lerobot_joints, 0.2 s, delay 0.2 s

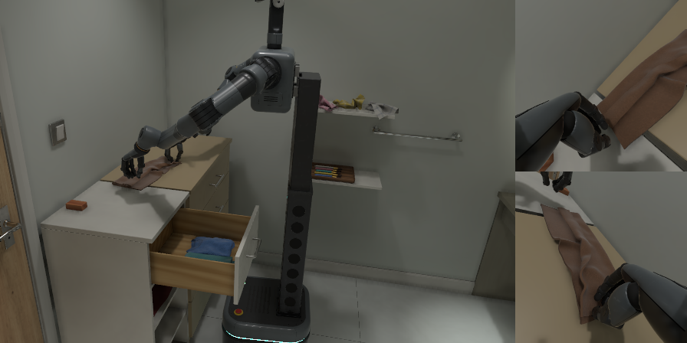R joints 48 53 -97 92 3 -30 89, 536 -143 972, 0 0 -100, 94 34 0, 8, tips 17 35 124, 25 60 125, 6 59 124, -14 59 121. L joints 43 56 -76 90 35 -33 50, 607 203 1027, -3 1 -100, -94 33 3, 9, tips 17 -34 124, 25 -59 125, 6 -59 125, -14 -60 121. Torso joints 945. Base. Camera -30 1776 1735, 6 -92 -38, -99 -9 5
{"right_j1.pos": 47.7, "right_j2.pos": 53.3, "right_j3.pos": -97.3, "right_j4.pos": 92.2, "right_j5.pos": 2.9, "right_j6.pos": -29.8, "right_j7.pos": 89.4, "right_grip.pos": 9, "right_thumb_x.pos": 16.9, "right_thumb_y.pos": 34.5, "right_thumb_z.pos": 123.6, "right_index_x.pos": 24.6, "right_index_y.pos": 59.5, "right_index_z.pos": 124.6, "right_middle_x.pos": 5.6, "right_middle_y.pos": 59.4, "right_middle_z.pos": 124.2, "right_ring_x.pos": -13.7, "right_ring_y.pos": 59.1, "right_ring_z.pos": 121.1, "left_j1.pos": 43.0, "left_j2.pos": 55.9, "left_j3.pos": -76.1, "left_j4.pos": 90.4, "left_j5.pos": 35.0, "left_j6.pos": -32.8, "left_j7.pos": 49.9, "left_grip.pos": 9, "left_thumb_x.pos": 16.8, "left_thumb_y.pos": -33.9, "left_thumb_z.pos": 123.9, "left_index_x.pos": 24.6, "left_index_y.pos": -59.1, "left_index_z.pos": 124.8, "left_middle_x.pos": 5.6, "left_middle_y.pos": -59.2, "left_middle_z.pos": 124.9, "left_ring_x.pos": -13.7, "left_ring_y.pos": -59.5, "left_ring_z.pos": 120.9, "t1.pos": 944.9, "forward.pos": 0.0, "left.pos": 0.0, "turn_left.pos": 0.0}

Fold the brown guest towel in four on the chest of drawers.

{"right_j1.pos": 50.8, "right_j2.pos": 55.9, "right_j3.pos": -100.8, "right_j4.pos": 87.4, "right_j5.pos": 4.5, "right_j6.pos": -15.6, "right_j7.pos": 82.1, "right_grip.pos": 10, "right_thumb_x.pos": 16.6, "right_thumb_y.pos": 34.1, "right_thumb_z.pos": 123.7, "right_index_x.pos": 24.5, "right_index_y.pos": 59.1, "right_index_z.pos": 124.8, "right_middle_x.pos": 5.6, "right_middle_y.pos": 60.6, "right_middle_z.pos": 124.8, "right_ring_x.pos": -13.2, "right_ring_y.pos": 59.2, "right_ring_z.pos": 121.1, "left_j1.pos": 43.1, "left_j2.pos": 55.7, "left_j3.pos": -76.2, "left_j4.pos": 90.2, "left_j5.pos": 35.1, "left_j6.pos": -32.8, "left_j7.pos": 49.8, "left_grip.pos": 9, "left_thumb_x.pos": 16.9, "left_thumb_y.pos": -33.9, "left_thumb_z.pos": 123.9, "left_index_x.pos": 24.6, "left_index_y.pos": -58.9, "left_index_z.pos": 125.3, "left_middle_x.pos": 5.6, "left_middle_y.pos": -58.5, "left_middle_z.pos": 124.5, "left_ring_x.pos": -14.0, "left_ring_y.pos": -59.4, "left_ring_z.pos": 120.9, "t1.pos": 944.7, "forward.pos": 0.1, "left.pos": 0.0, "turn_left.pos": 0.0}
